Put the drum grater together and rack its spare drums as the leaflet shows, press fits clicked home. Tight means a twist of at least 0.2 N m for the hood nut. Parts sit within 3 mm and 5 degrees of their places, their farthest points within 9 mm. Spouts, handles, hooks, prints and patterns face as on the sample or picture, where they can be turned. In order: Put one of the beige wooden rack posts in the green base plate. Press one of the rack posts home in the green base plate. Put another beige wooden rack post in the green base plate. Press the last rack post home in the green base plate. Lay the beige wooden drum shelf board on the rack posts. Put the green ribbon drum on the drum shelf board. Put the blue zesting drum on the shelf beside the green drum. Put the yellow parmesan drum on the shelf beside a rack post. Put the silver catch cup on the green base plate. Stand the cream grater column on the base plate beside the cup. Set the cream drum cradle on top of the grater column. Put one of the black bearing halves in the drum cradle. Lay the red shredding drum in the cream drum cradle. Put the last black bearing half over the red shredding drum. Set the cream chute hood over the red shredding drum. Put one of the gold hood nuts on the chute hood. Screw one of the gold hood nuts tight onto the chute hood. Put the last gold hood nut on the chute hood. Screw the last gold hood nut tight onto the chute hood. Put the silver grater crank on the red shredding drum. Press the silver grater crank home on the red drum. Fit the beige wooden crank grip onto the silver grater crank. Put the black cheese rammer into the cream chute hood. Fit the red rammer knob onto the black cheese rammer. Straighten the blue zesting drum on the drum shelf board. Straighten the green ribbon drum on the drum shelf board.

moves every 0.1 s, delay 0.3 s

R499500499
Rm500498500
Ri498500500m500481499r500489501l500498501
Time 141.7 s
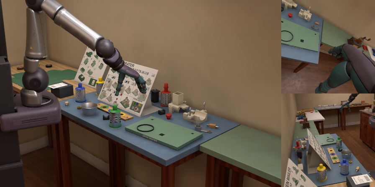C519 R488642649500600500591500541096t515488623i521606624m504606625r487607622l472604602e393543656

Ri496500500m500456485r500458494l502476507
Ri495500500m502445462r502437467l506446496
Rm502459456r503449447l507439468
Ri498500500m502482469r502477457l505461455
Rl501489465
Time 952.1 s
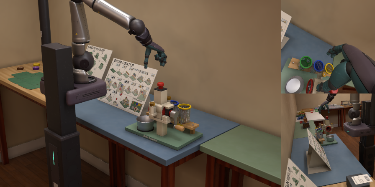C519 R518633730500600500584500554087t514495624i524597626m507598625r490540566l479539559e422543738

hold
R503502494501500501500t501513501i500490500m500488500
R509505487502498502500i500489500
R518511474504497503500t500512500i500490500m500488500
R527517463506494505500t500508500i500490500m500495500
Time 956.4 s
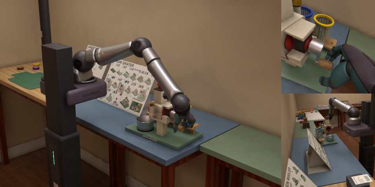C519 R548701682474594524568500573050t515514624i524580625m506579625r490541566l479539560e501605705

hold
R498499500
R498499499
hold
hold
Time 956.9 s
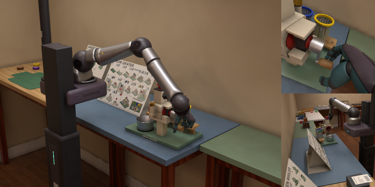C519 R548701682474594524568500573050t515514624i524580625m506579625r490541566l479539560e501605705

hold
hold
R500498501t500488500i500512500m500512500
R503497502t500485500i500515500m500515500
R506493503i500512500
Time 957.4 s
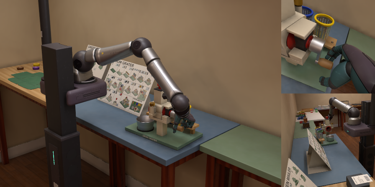C519 R547701682474594524568500573050t515514624i524580625m506580625r490541566l479539560e501605704

R508490502
R509483499
R510478495
R510472491
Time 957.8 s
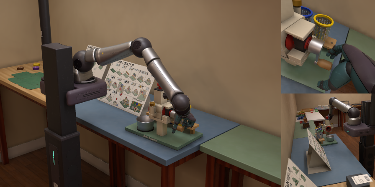C519 R549700682475594524568500573078t515500624i524594625m507594625r490541566l479539560e501604705

R509470487
R508467482
R508465477
R507463473e493506484
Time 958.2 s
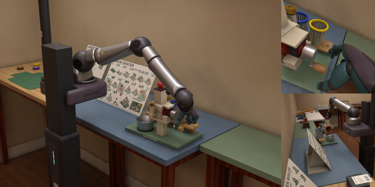C519 R552693680474594524568500573080t515499624i524594625m507594625r490541566l479539560e500603704

R506463472e493509482
R504467475
R503474481
R501484488
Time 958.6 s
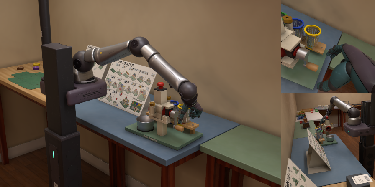C519 R555682673475594524568500573080t515499624i524594625m506594625r490541566l479539560e498604699

hold
hold
hold
R499499501
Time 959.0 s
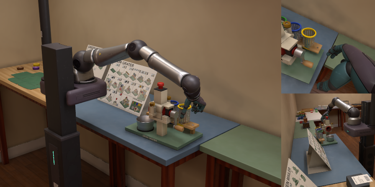C519 R557674667474594524568500573080t515499624i524594625m506594625r490541566l479539560e496606695

hold
hold
hold
hold
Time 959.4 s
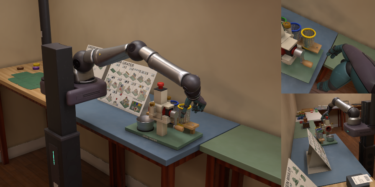C519 R557674666474594524568500573080t515499624i524594625m506594625r490541566l479539560e496606694

hold
hold
hold
hold
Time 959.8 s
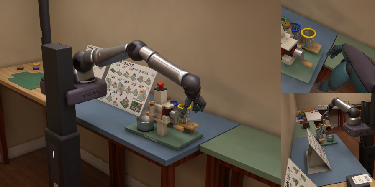C519 R557674666474594524568500573080t515499624i524594625m506594625r490541566l479539560e496606695

done
